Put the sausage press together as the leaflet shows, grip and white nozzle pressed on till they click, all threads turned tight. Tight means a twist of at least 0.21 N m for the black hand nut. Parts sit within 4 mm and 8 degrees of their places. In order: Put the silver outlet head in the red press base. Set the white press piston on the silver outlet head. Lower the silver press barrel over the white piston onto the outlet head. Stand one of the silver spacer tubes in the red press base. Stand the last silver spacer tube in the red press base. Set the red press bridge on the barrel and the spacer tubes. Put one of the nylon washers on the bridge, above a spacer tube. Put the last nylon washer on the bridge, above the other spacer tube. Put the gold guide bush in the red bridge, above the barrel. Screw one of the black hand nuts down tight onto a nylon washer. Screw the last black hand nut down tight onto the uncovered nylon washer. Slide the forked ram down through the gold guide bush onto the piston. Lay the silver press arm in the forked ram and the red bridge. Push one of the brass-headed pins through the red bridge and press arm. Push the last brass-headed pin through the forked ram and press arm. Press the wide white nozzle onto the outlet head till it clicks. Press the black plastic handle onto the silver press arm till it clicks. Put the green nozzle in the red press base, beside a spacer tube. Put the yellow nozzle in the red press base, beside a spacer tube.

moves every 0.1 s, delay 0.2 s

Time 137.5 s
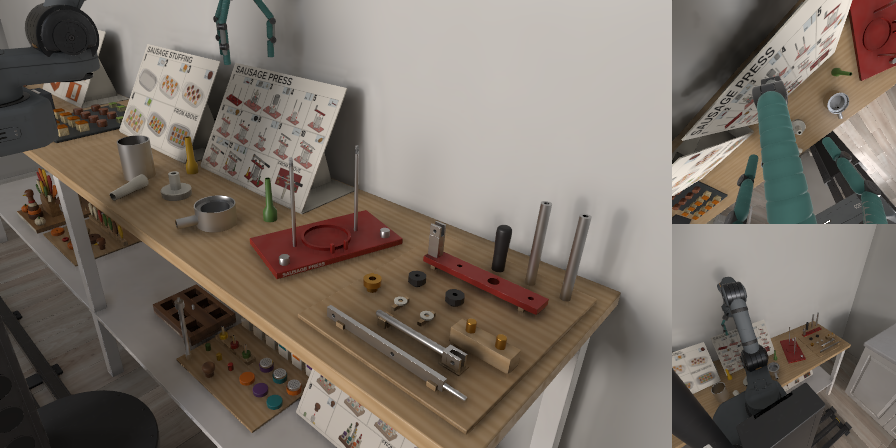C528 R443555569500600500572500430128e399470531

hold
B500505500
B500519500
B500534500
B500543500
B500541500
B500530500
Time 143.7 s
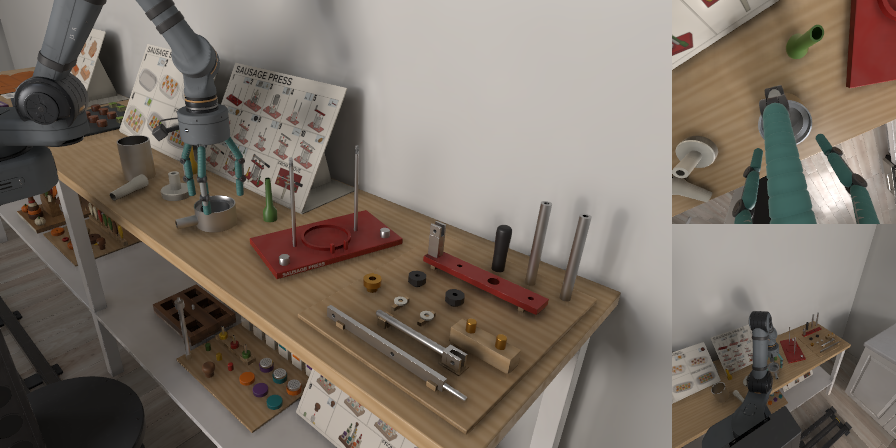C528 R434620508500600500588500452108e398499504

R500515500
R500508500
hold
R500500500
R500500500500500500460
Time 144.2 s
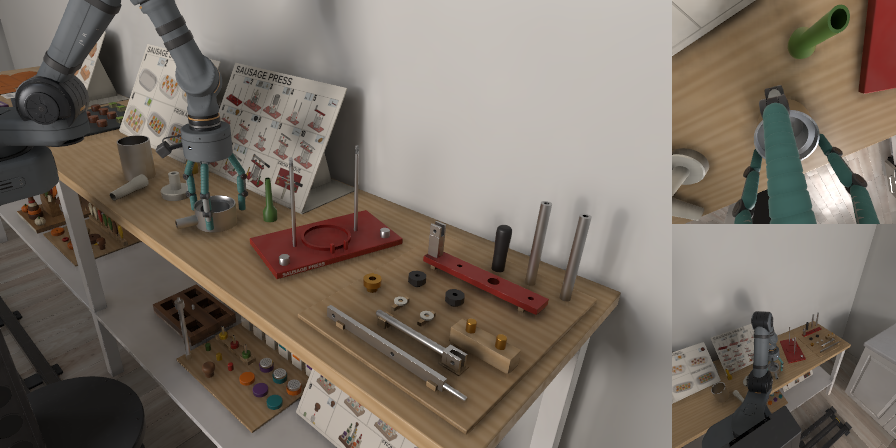C528 R434627508500600500588500452108e403503505

R500500500500500500460
R500500500500500500460
R500500500500500500460
R500500500500500500460
R500501500500500500490
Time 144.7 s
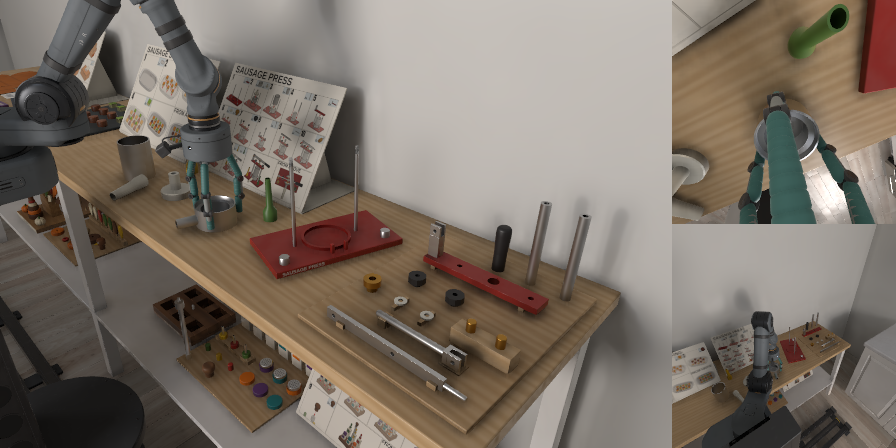C528 R434627508500600500588500452089e403502505

R500501500500500500490
R500501500500500500490
hold
hold
hold
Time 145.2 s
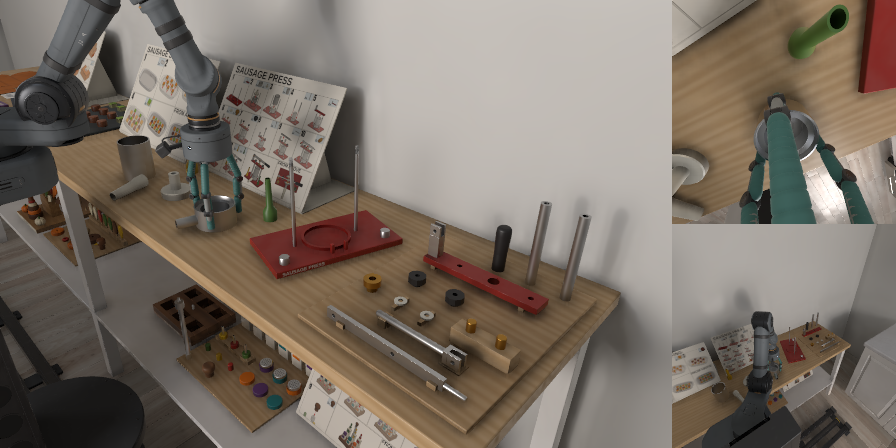C528 R434627508500600500588500452089e403502505

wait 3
R499499499
R497490496
R492478491
R482469482
R474466474
R476473475
R483484482
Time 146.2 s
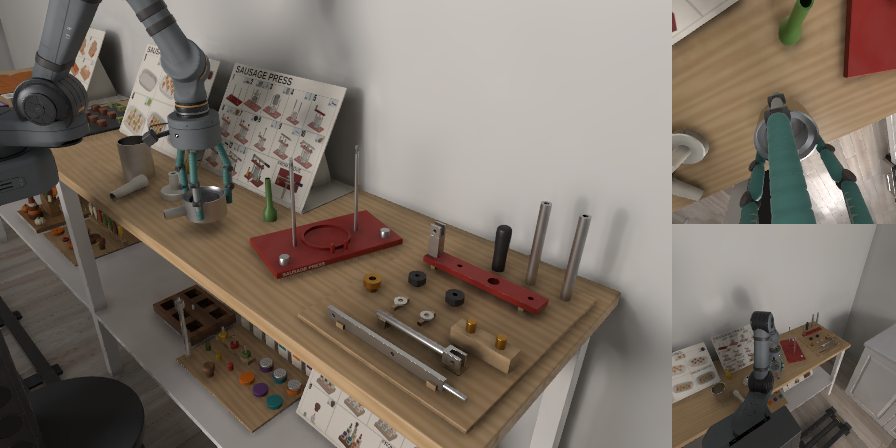C528 R427615501501600500588499452089e389495499

R492493491
R498497498
hold
hold
B500499500
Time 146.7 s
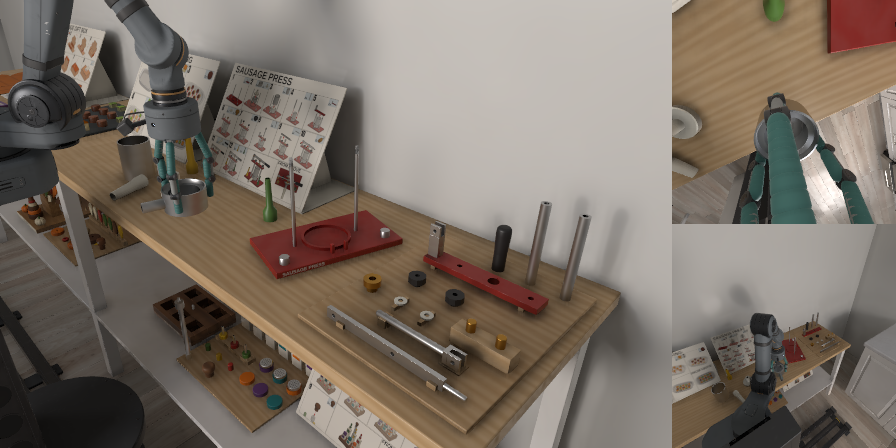C528 R422611496500600500588500452089e383493496

B500493500
B500481500
B500468500
B500456500
B500447500
B500441500
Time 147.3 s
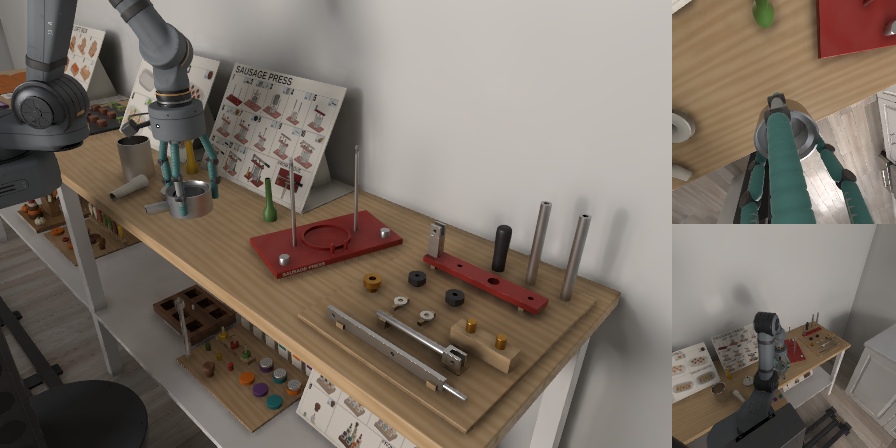C528 R429611489501600500588499452089e392493487

B500438500
B500439500
B500442501
B500449501
B500457500
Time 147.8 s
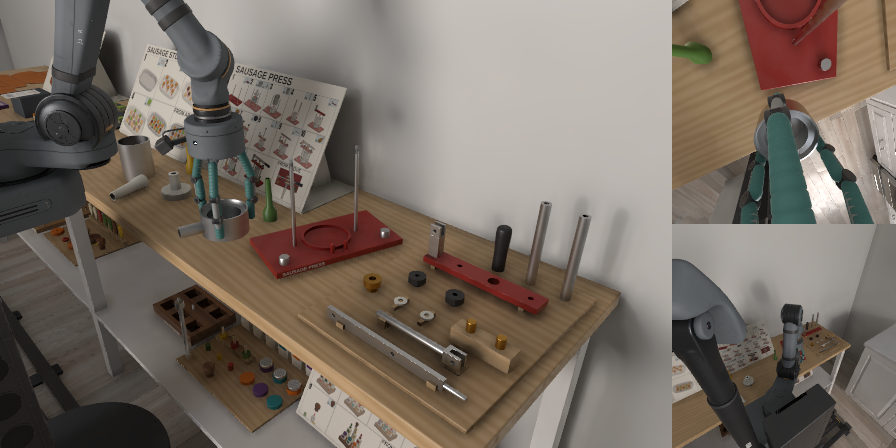C528 R453611466500600500588500452089e415493464

B500469500
B500481500
hold
hold
hold
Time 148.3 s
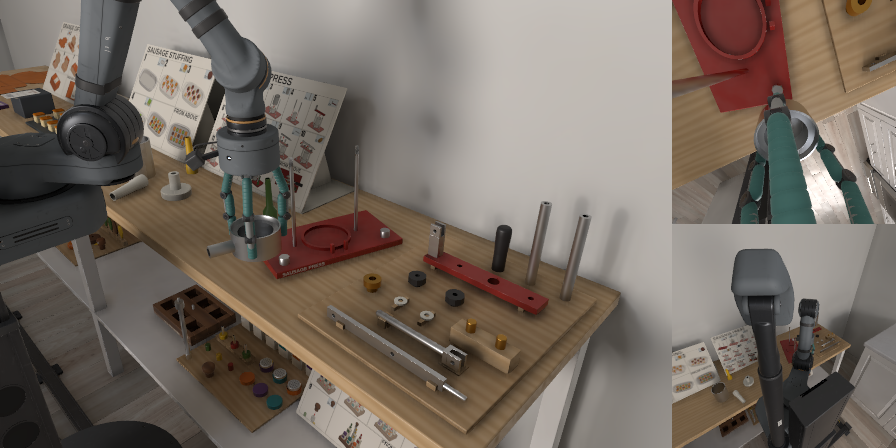C528 R466611453500600501588500452089e426493454

hold
hold
hold
hold
R507496502500492500500
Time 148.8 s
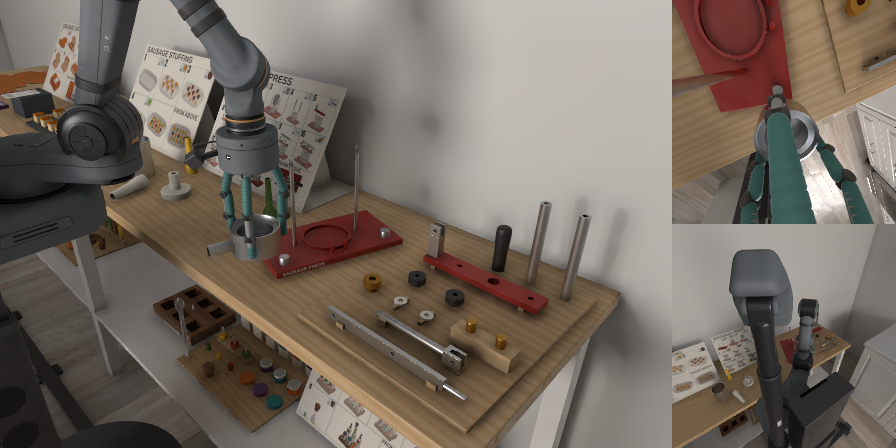C528 R465611454500600500588500452089e426493454

R516492505500483500500
R525489508500473500500
R532487510500465500500
R535486511500462500500
R536485511500461499500
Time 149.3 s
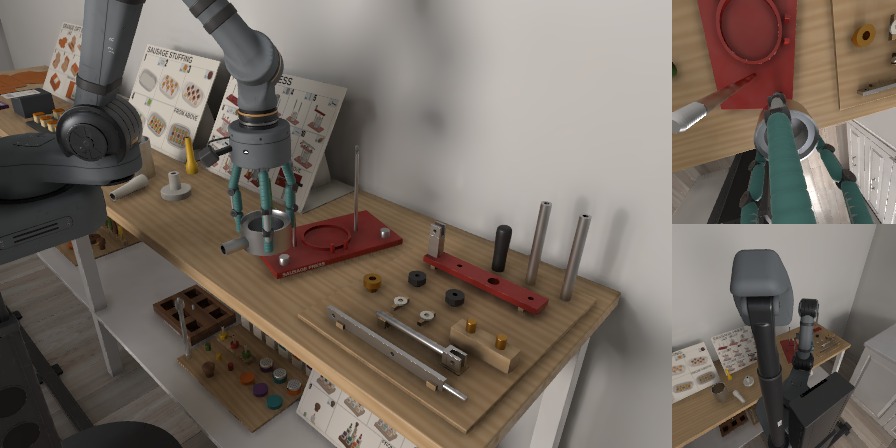C528 R473607456500600500598500481089e431495454

R536486512500460498500
R535487514501460499500
R534489518500460499500
R531492520500462499500
R521498524500469499500
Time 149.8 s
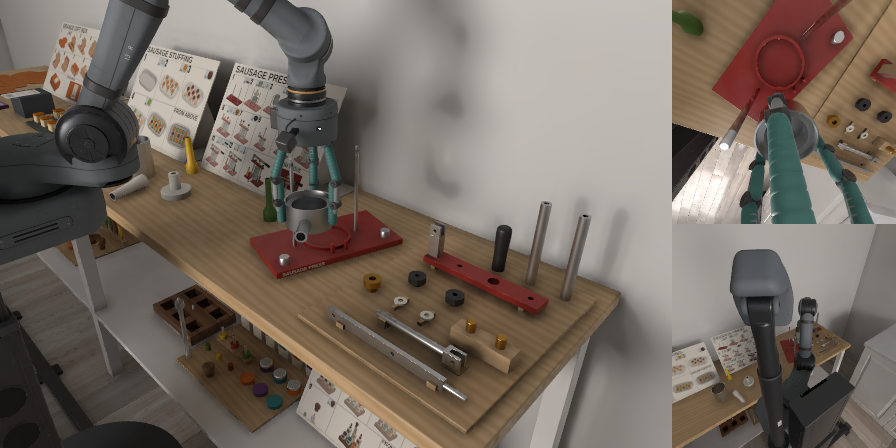C528 R493600464499600500584501554089e442501457

R511504525500477499500
R499513528500487499500
R490521528
R487526524
R490526516
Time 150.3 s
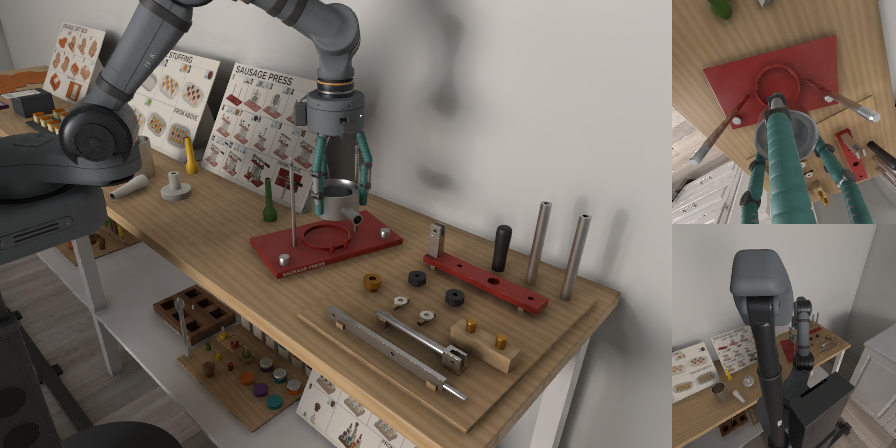C528 R499604478500600500553501585089e448505465

R494524509501500500500
R497520504
R499510501
hold
hold
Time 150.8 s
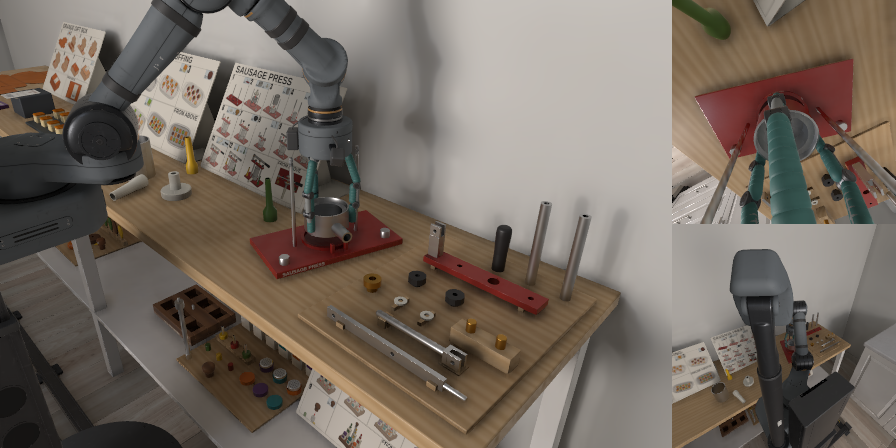C528 R496618484500600500553500585089e451508469

hold
hold
R499501500498500499500
R499502500497499498500
R499502501497499498500
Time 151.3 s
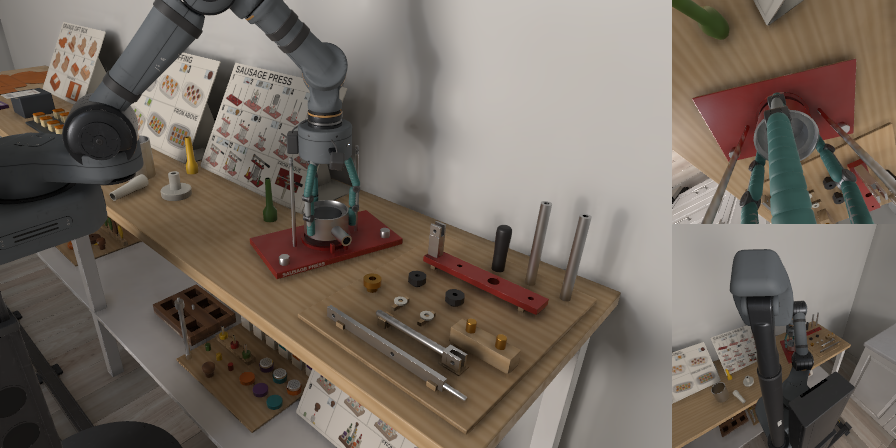C528 R496618484500600500553500585089e451508470

R499502501497500498500
R499502500
R500501500
R500501499
R499502500
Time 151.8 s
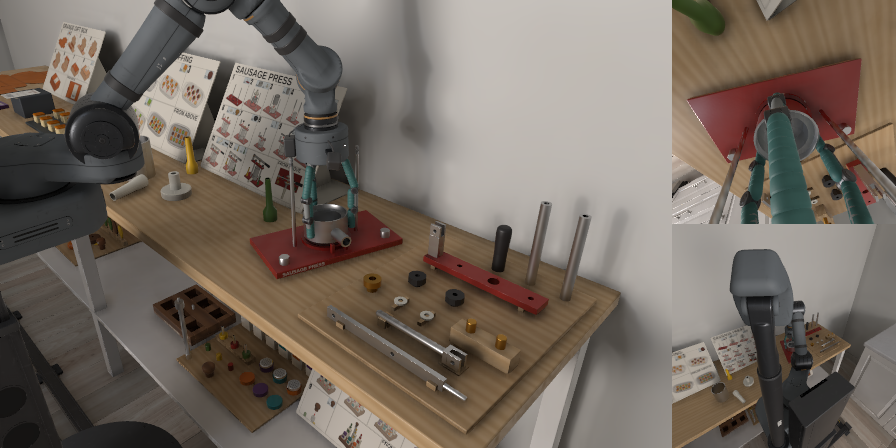C528 R495620484503600495553502585089e451508472

hold
R499500502500500501500
R499500501502500501500
R500500500503500501500
R500500499503500501500
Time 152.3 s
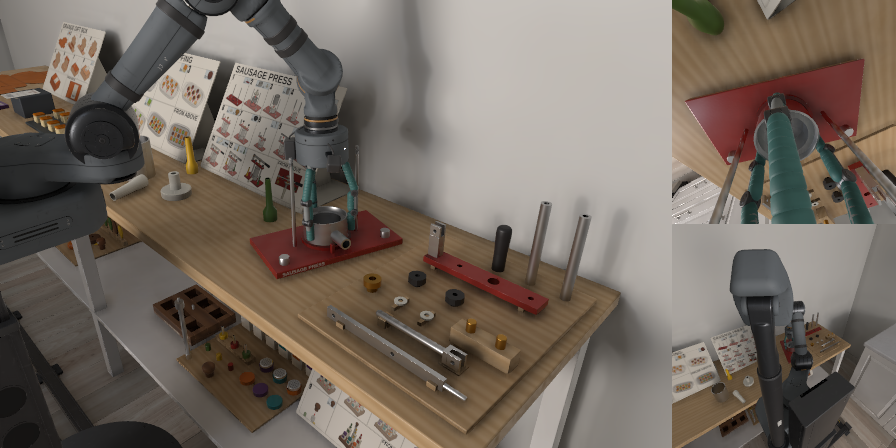C528 R495621485502600496552502585089e452509472

R500501498502500501500
R500501499
R500501500
R500500500
hold
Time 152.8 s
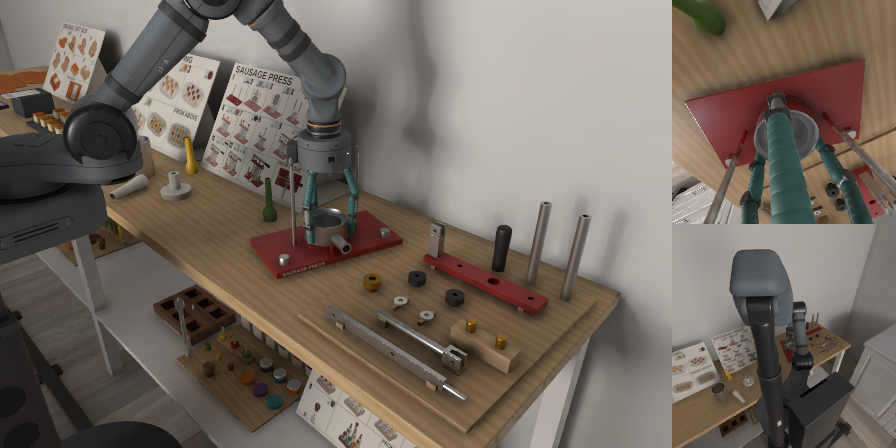C528 R495622484500600500552500585089e453510470

hold
R500501500500501500513
hold
hold
hold
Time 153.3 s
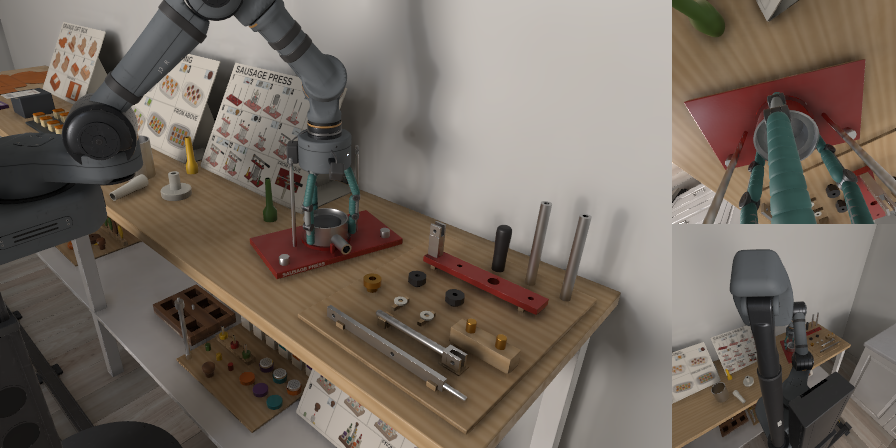C528 R495623484500600500553500585101e453510470

hold
hold
R500494500
R500484500
R500473500500500500460
R500466500500500500460
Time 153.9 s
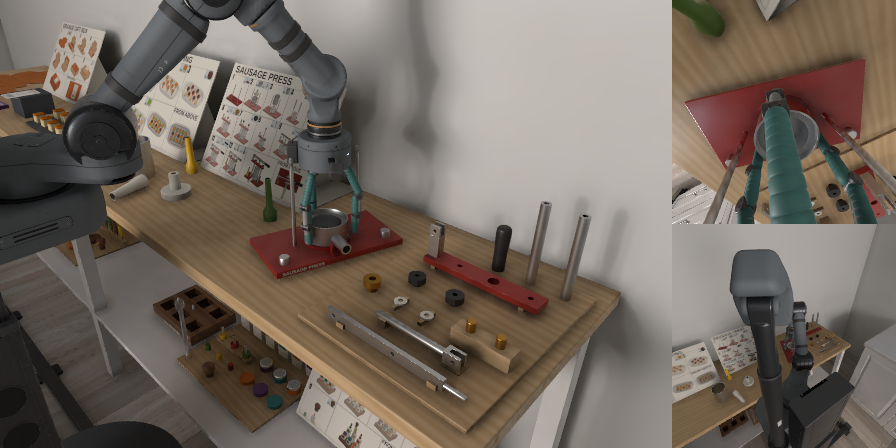C528 R495621484500600500553500585102e451509469

R500458500500499500460
R500450500500500500460
R500443500499500500460
R499440501499500501463
R494444504500498501500
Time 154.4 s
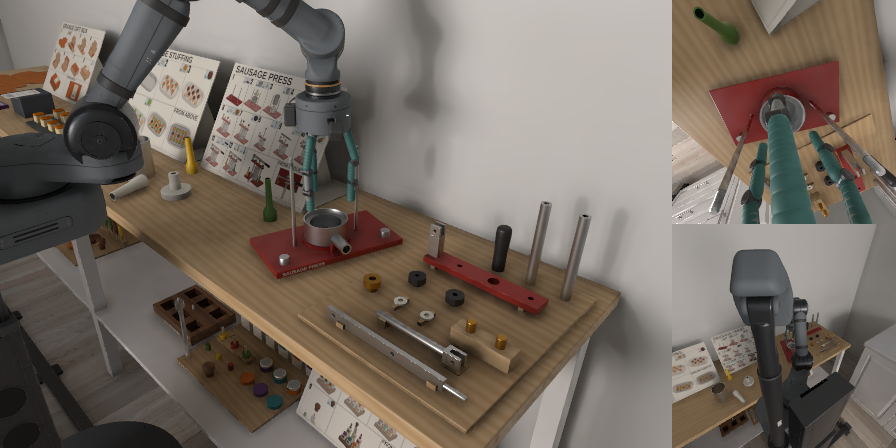C528 R495598484501600500553499585077e441501467

R487451509500496501500
R477466515499494501500
R466485523499492501500
R457502529500490501500
R453511531500488501500
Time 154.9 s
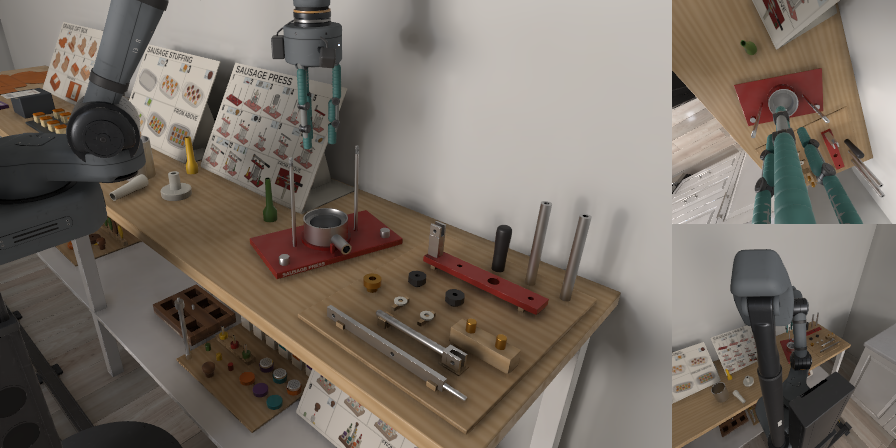C528 R485573491501600500545499589044e430495468

R452515531500488501500
R452518531500488501500
R452520531500488501500
R452520531500488501500
R453520530500488501500
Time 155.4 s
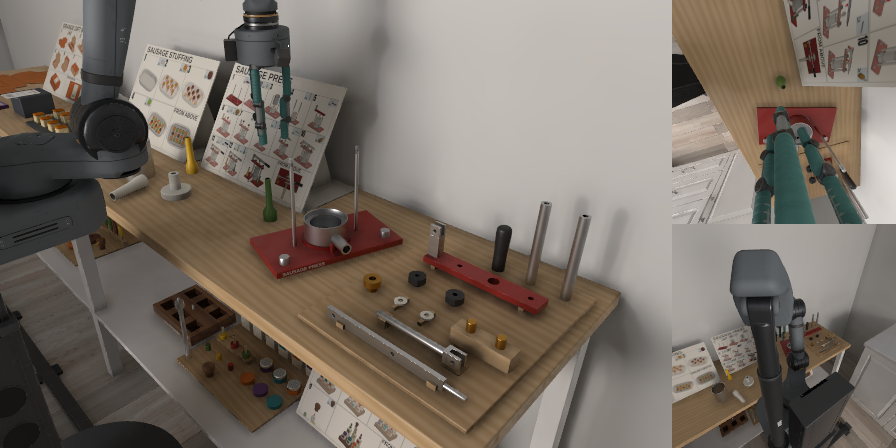C528 R462580506501600500526500597044e415491471

R452520531500488501500
R453520531501488501500
R453521531501488501500
R453521530501488501500
R453521530500488500500
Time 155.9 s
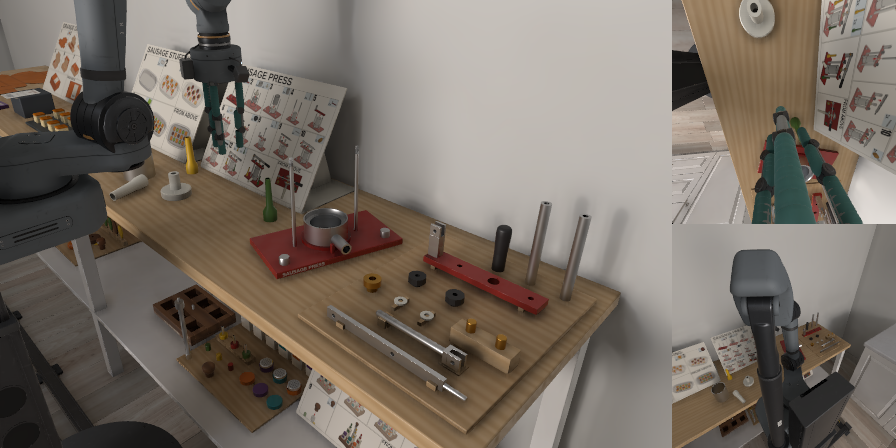C528 R435592523501600500503500600044e408491479

R455521530500489501500
R457521529501489501500
R462520525501490501500
R469517519501492501500
R477515515501494501500
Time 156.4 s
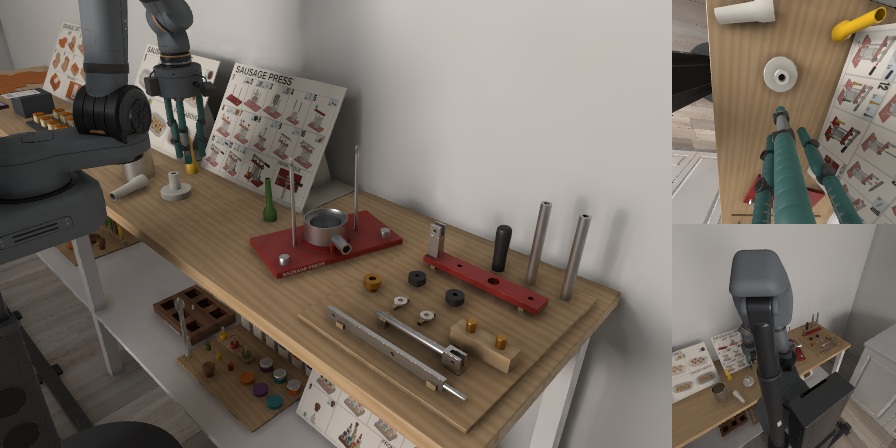C528 R410604538501600500481501598044e402492496

R483515512501496501500
R490511508
R496505503501499500500
hold
hold
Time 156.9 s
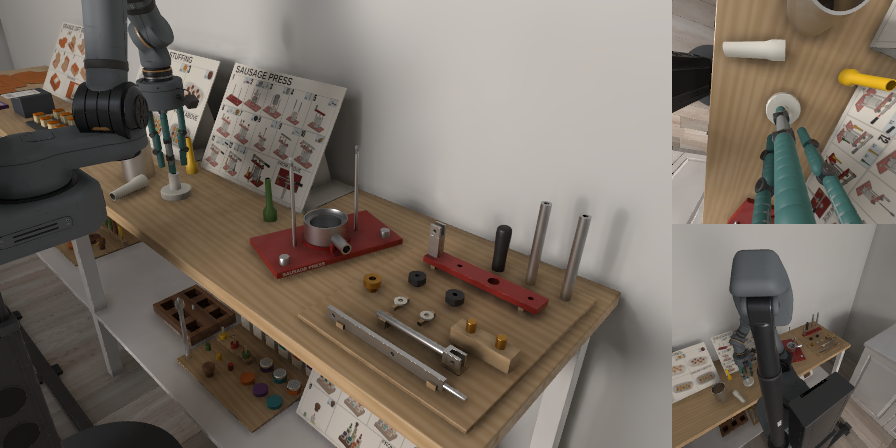C528 R400611545500600500474500596044e399494505

hold
R500507501
R499515502
R499519502
R500519501500500501500
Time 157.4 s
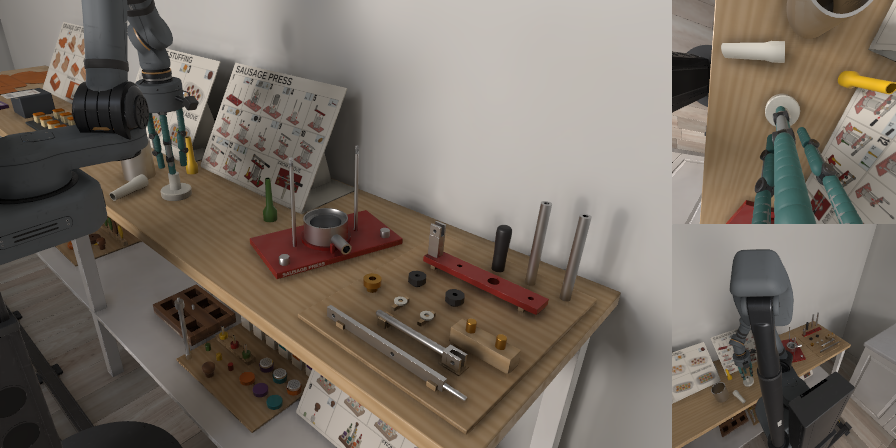C528 R400614545500600501473500596044e399495508

R500517500
R500513500500500500460
R500507500500500500460
R500502500500500500460
R500500500501500500461
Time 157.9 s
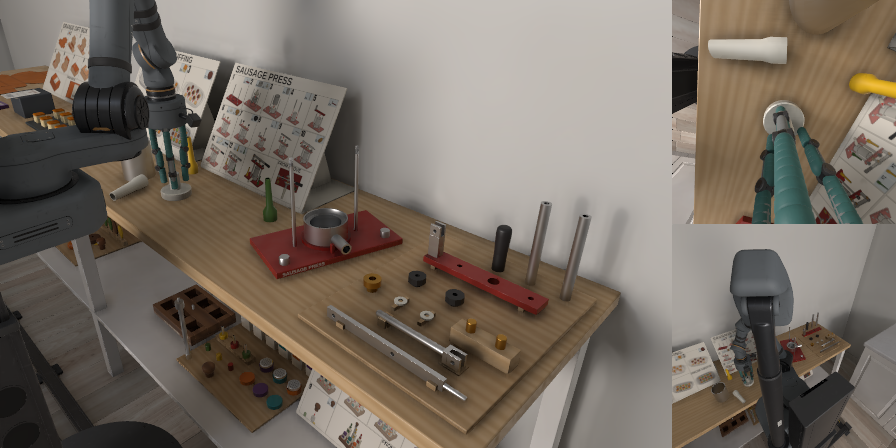C528 R400622546500600500473500596042e400498515

R500500500
R500500500500500500500
hold
hold
hold
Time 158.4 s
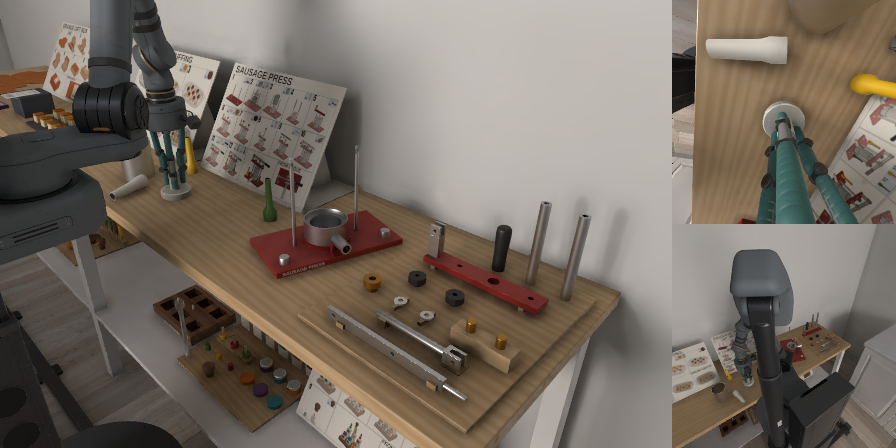C528 R400623546500600500473499596025e400498515

hold
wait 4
R500498499
R502488498500501500500
R506477496500503500500
R518467489500509500500
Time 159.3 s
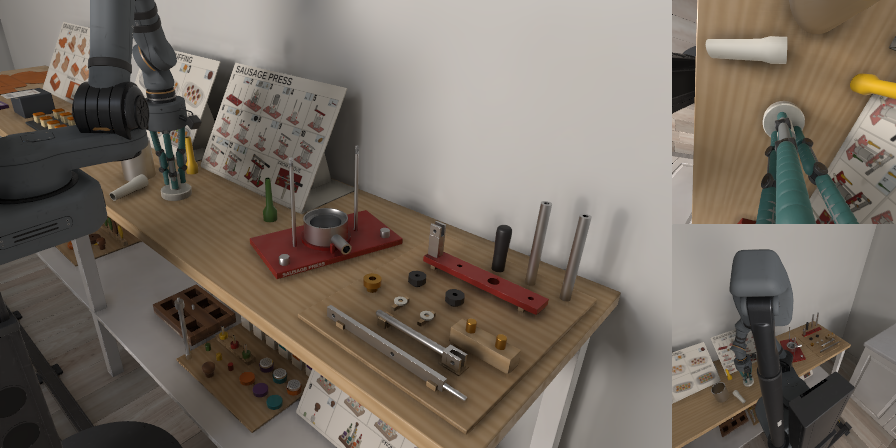C528 R400621545500600501473499596025e400497513

R530462481500515500500
R540465474500519500500
R545472471499521500500
R547477469499523500500
R548480469499524500500
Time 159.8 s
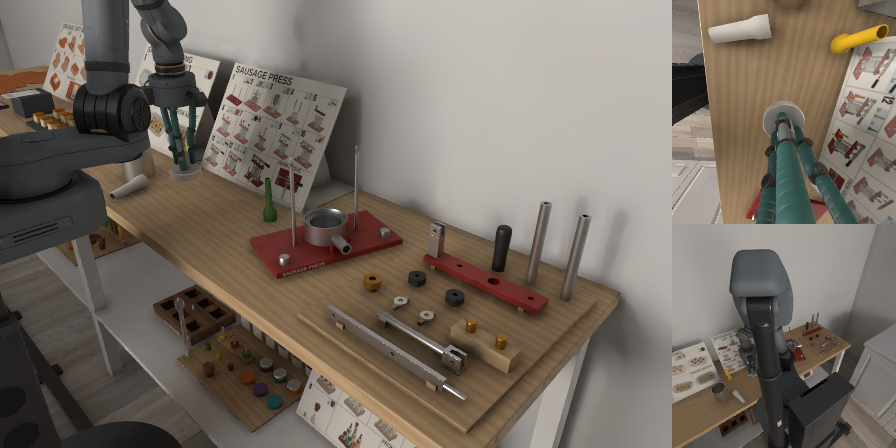C528 R415604536499600502497498600025e405491490

R550484467499524499500
R551487467499525499500
R551491467499525499500
R551494467499525499500
R551498467499525499500
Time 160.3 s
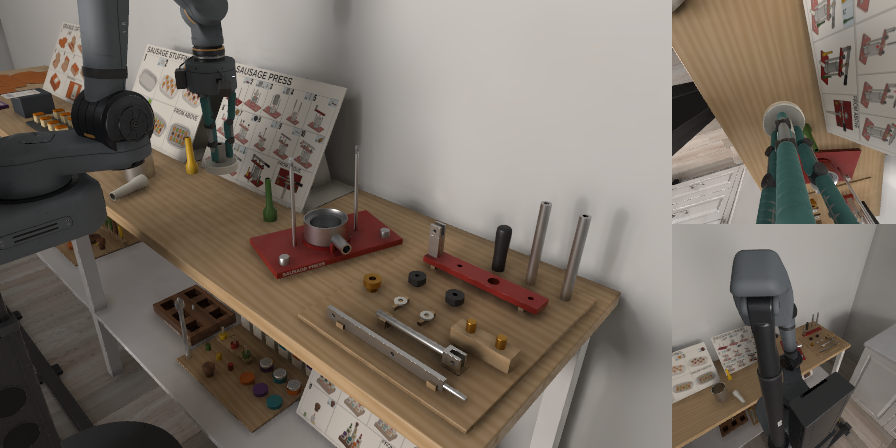C528 R441594519499600501541499591025e412491477

R551501467500525499500
R551505467500525499500
R551508466499525499500
R551511467499525499500
R549513469500524499500
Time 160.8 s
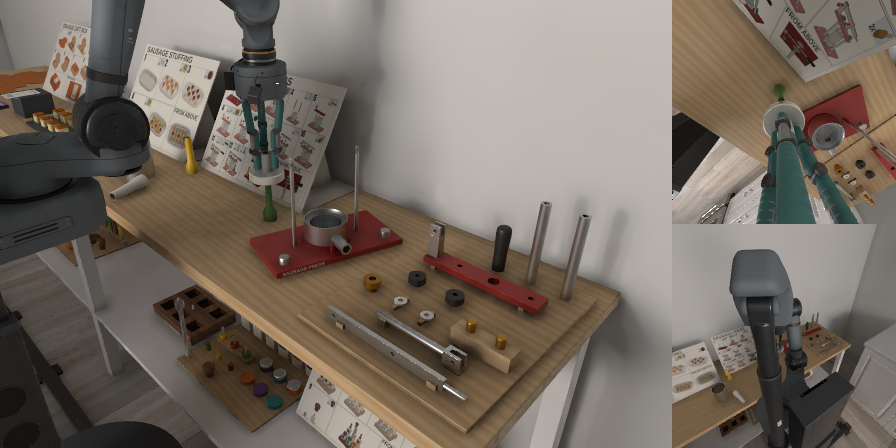C528 R469595501499600501579500562025e427494474

R542513472500520498500
R534512478500516498500
R525512484500512498500
R517512490500508499500
R509508495499504499500
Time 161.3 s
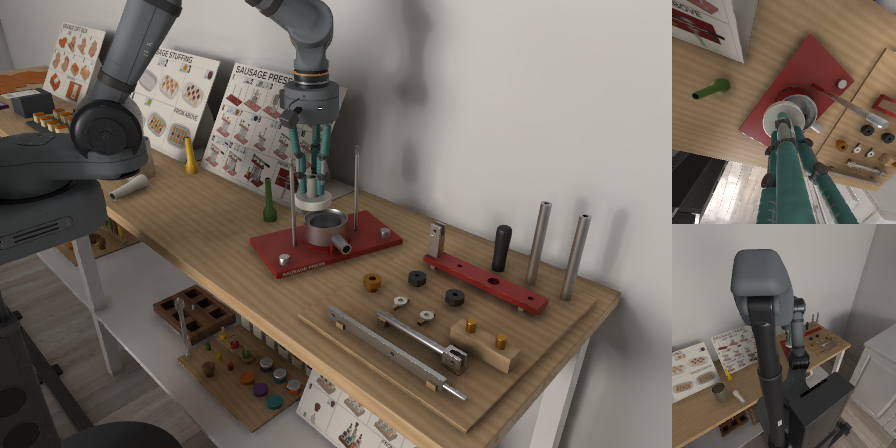C528 R492602486499600501596501528025e443501470

hold
R499500501500500500500
R499499501
hold
hold
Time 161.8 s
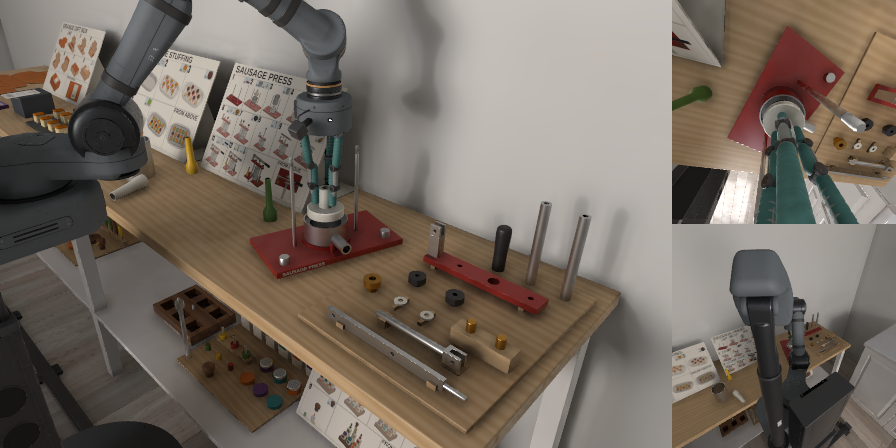C528 R495604484500600500597500523025e445503470

R500502500500500499500
R500504500
R500506500
R500507500
R500507500
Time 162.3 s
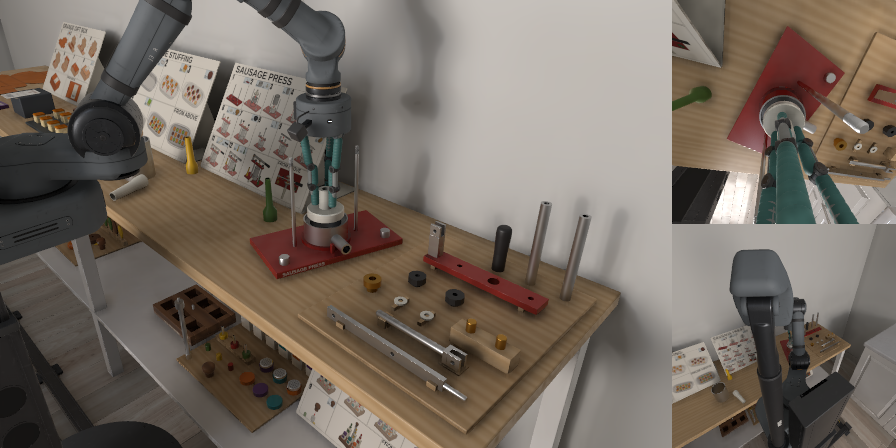C528 R495606484501600500597499523025e446503470

R500505500
R500503500
R500503500
hold
hold
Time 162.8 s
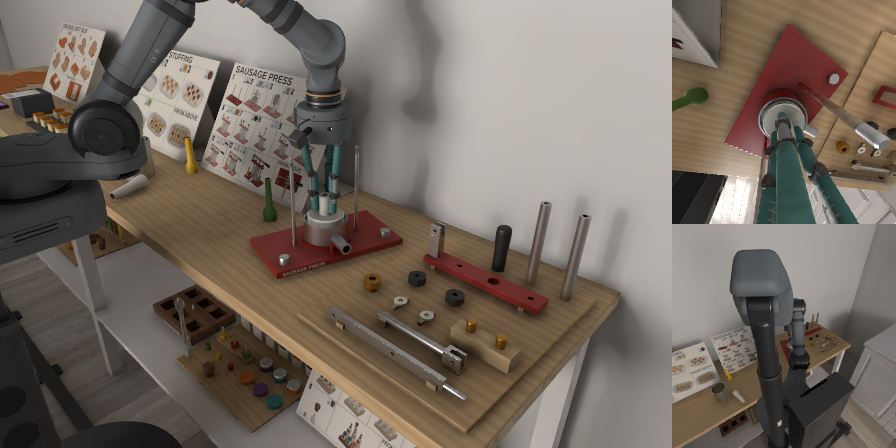C528 R496609484501600500597499523025e447504470

R500500500500500500515
hold
hold
hold
hold
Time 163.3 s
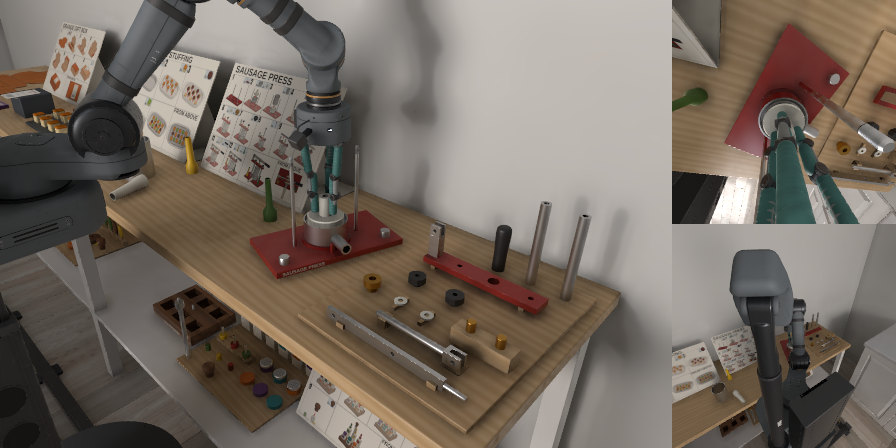C528 R496609484501600500597499523034e447504470

hold
R500498500
R500489500
R499480500500500500540
R496477502500500500540
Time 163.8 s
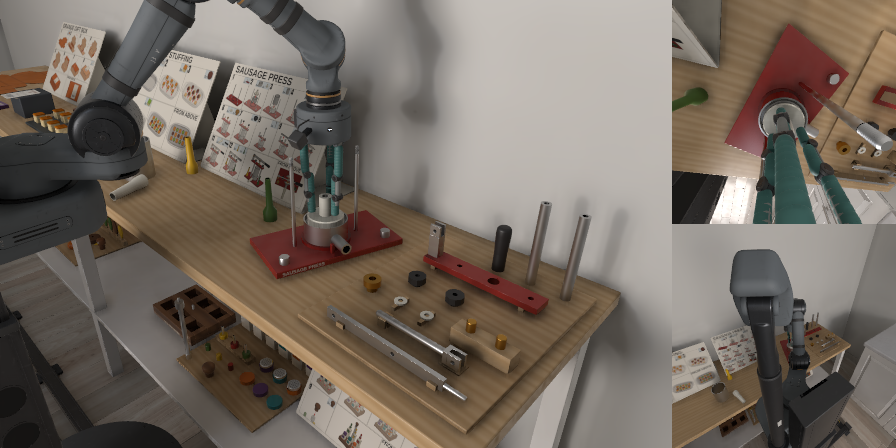C528 R496607484501600500597499523040e446503470

R491479507500501500540
R478484517500501500540
R464490527500501501540
R455494533500502501539
R452496535500503500500
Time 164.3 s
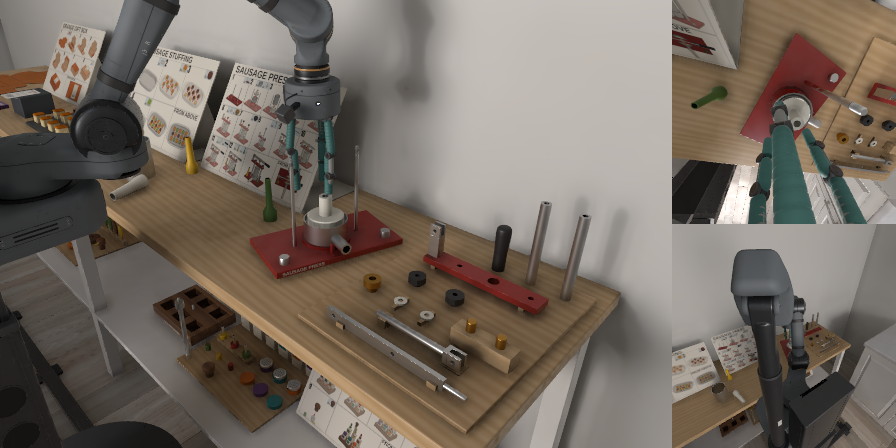C528 R486597491501600501598499521070e435497472

R450498535500503501500
R450500536500502501500
R451501536499502501500
R451501536500502501500
R451500536500502502500
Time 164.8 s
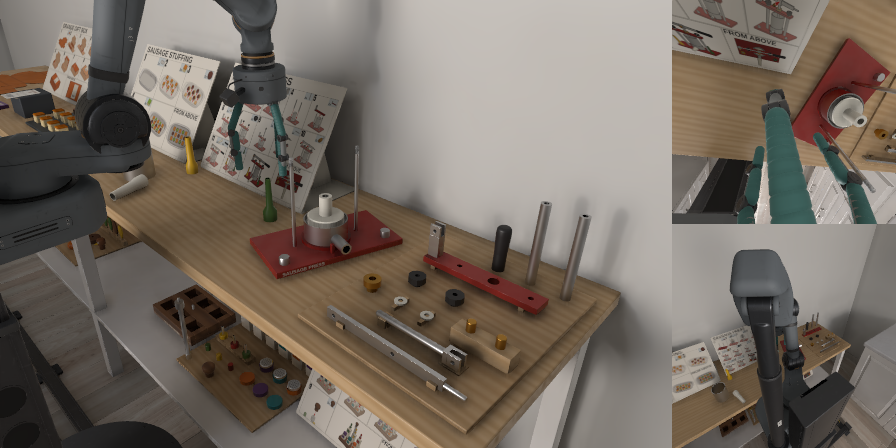C528 R459596510502600500599498517100e417492479

R452500535500502502500
R452501535500502501500
R451501536500502501500
R451500536501502501500
R450501535501503501500
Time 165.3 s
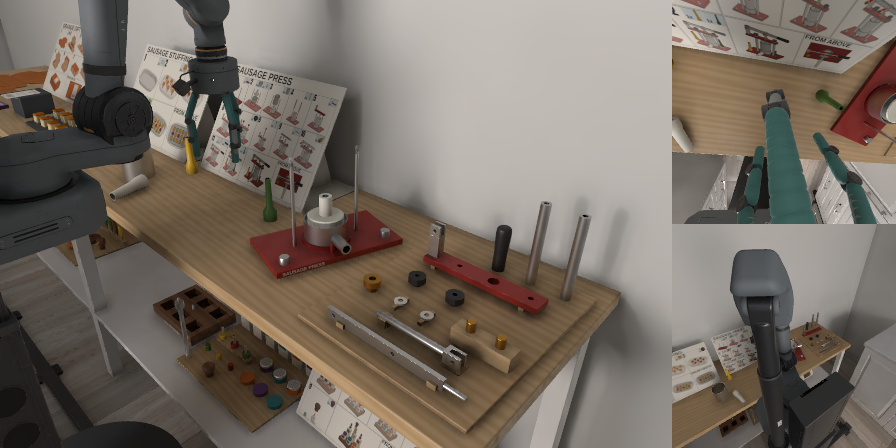C528 R432597530501600500599499512100e405491488

R451501535
R451500536500502501500
R451500536500502501500
R452501535500502501500
R452501535501502501500
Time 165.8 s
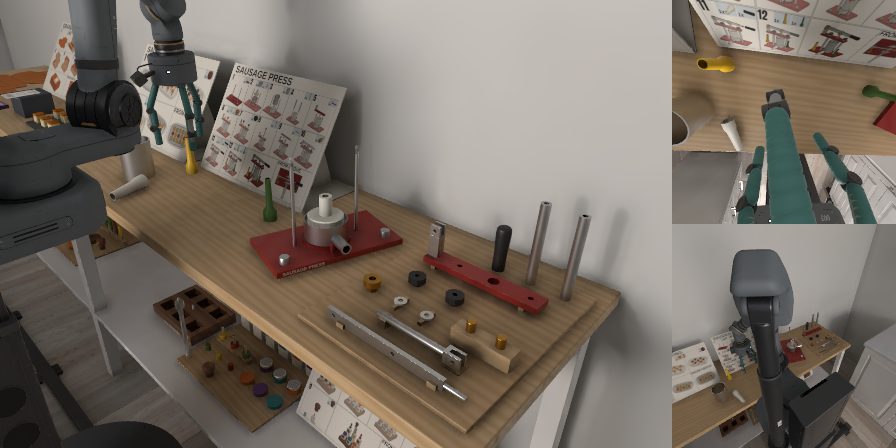C528 R404597549501600500600499508100e394491500

R452501535501502501500
R452502535501502501500
R454503533501502500500
R462504528501502500500
R470504522
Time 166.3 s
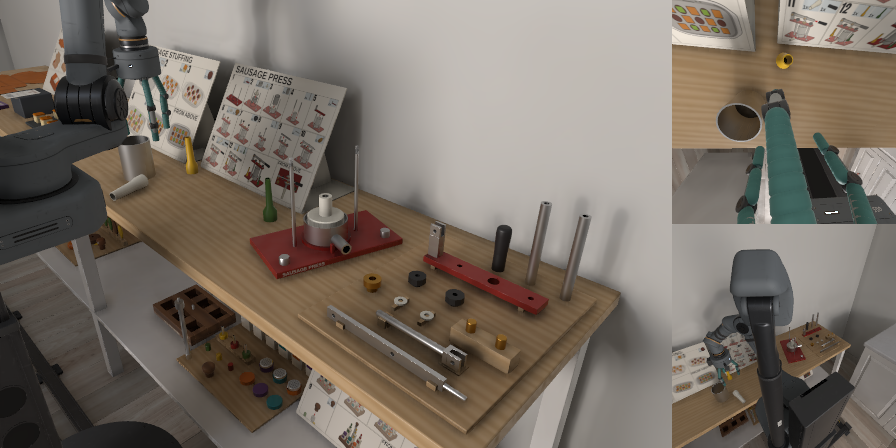C528 R378598568501600500600499503100e381494517

R478506517501501501500
R484508513
R492506507
hold
hold
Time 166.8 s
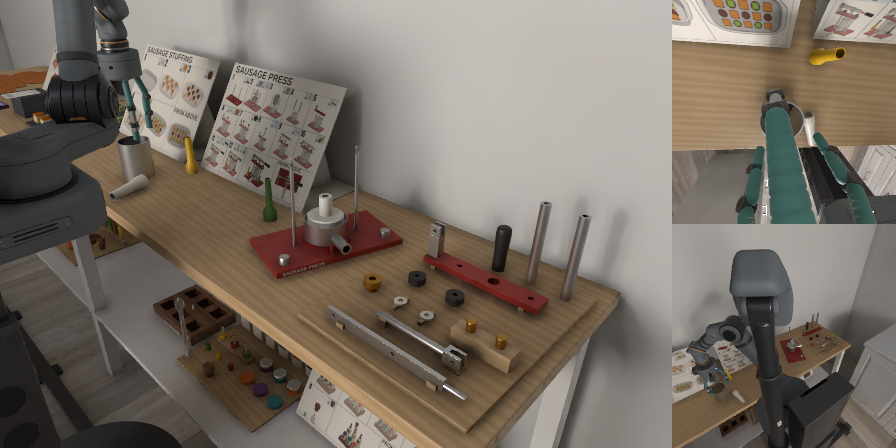C528 R366601576500600500600500501100e374497526

hold
hold
R500508500
R500517500
R500522500
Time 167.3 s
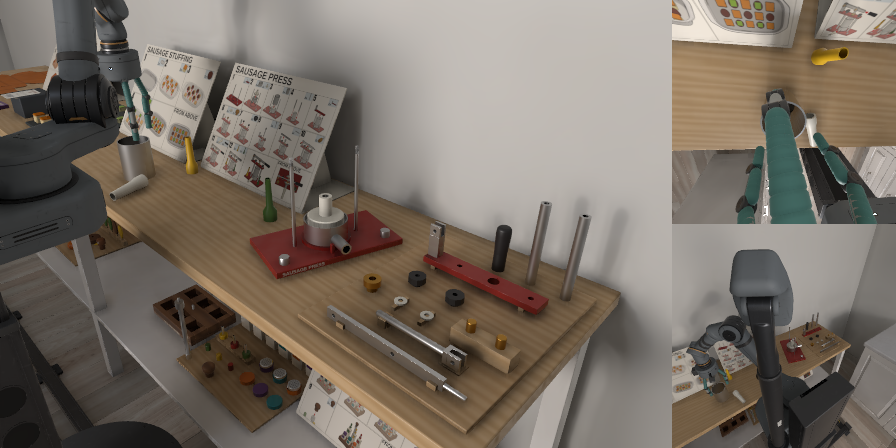C528 R366602576500600500600500501100e375497527

R500522500
R500519500
R500515500501500500460
R500509500501500500460
R500503500500500500460
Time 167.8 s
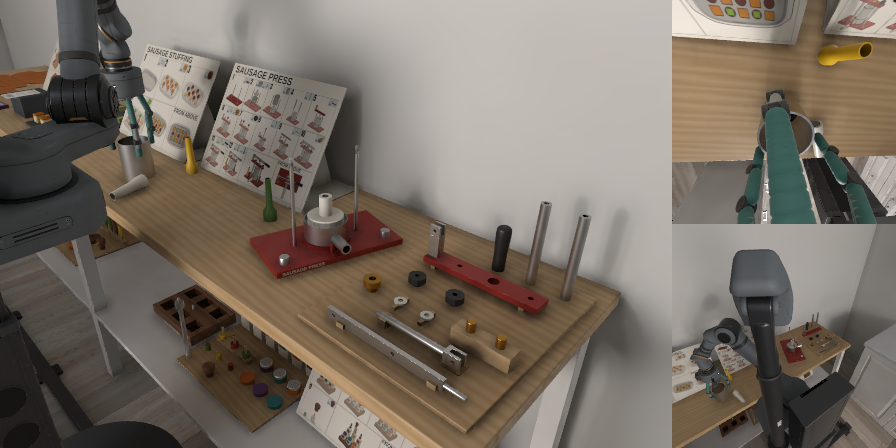C528 R366614576500600501600500502097e374500532

R500500500500500500460
R500499500500500500460
R500500500500500500490
R500500500500500500490
R500500500500500500490
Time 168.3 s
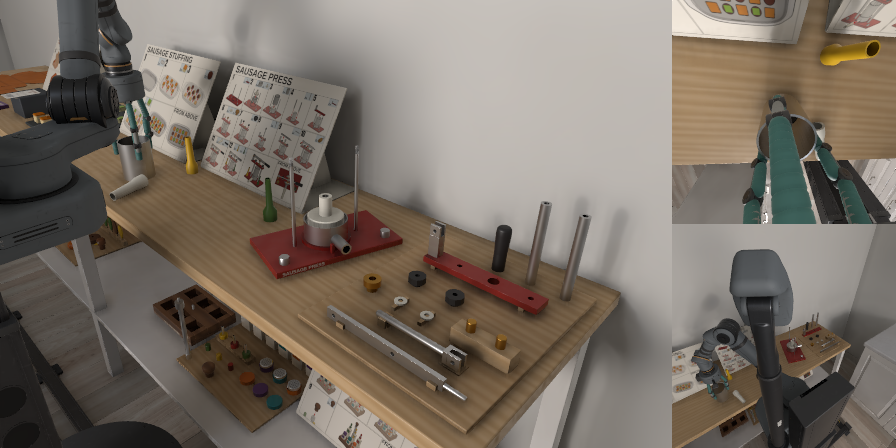C528 R366614576500600500600500501080e374500533

hold
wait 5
R501498500
R503489501
R508478503500501500500
R518472504500502500500
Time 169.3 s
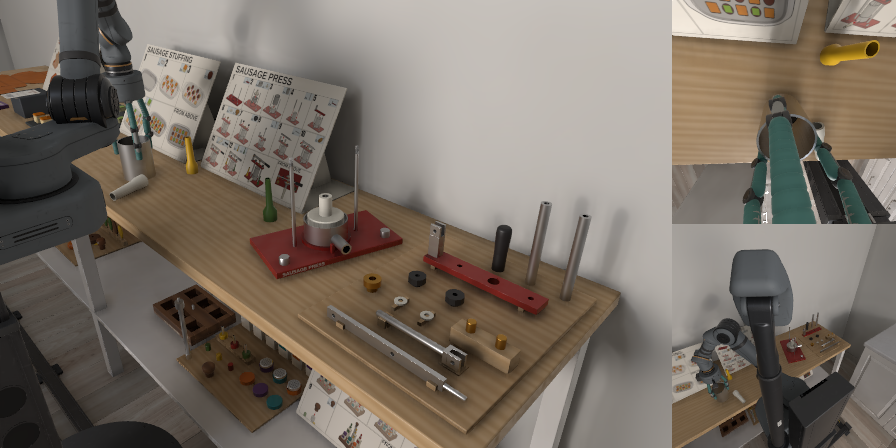C528 R367612576500600500600500501080e374500532

R527472503500503500500
R534478490
R537484474500502500500
R536489461
R532493456
